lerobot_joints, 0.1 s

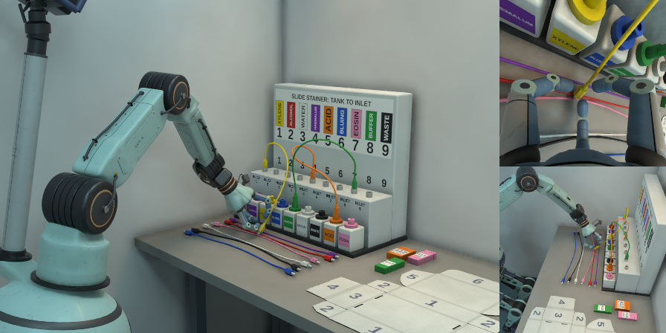R joints -25 40 88 106 -35 0, 628 173 39, 59 -26 -76, -16 -96 21, 32, tips 0 -24 132, 20 12 132, -21 12 132. Torso joints 150. Base. Camera -595 -1218 610, 63 75 -21, 76 -65 0
{"j1.pos": -25.0, "j2.pos": 40.2, "j3.pos": 88.1, "j4.pos": 105.9, "j5.pos": -34.5, "j6.pos": 0.1, "grip.pos": 22, "thumb_x.pos": 0.0, "thumb_y.pos": -24.1, "thumb_z.pos": 132.5, "index_x.pos": 20.3, "index_y.pos": 11.7, "index_z.pos": 132.2, "middle_x.pos": -20.9, "middle_y.pos": 11.9, "middle_z.pos": 132.2, "t1.pos": 150.5, "forward.pos": 0.0, "left.pos": 0.0, "turn_left.pos": 0.0}

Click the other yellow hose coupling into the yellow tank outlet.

{"j1.pos": -24.5, "j2.pos": 40.4, "j3.pos": 86.3, "j4.pos": 111.2, "j5.pos": -34.9, "j6.pos": -5.4, "grip.pos": 22, "thumb_x.pos": 0.0, "thumb_y.pos": -24.0, "thumb_z.pos": 132.5, "index_x.pos": 20.5, "index_y.pos": 11.7, "index_z.pos": 132.2, "middle_x.pos": -20.9, "middle_y.pos": 12.0, "middle_z.pos": 132.1, "t1.pos": 150.5, "forward.pos": 0.0, "left.pos": 0.0, "turn_left.pos": 0.0}
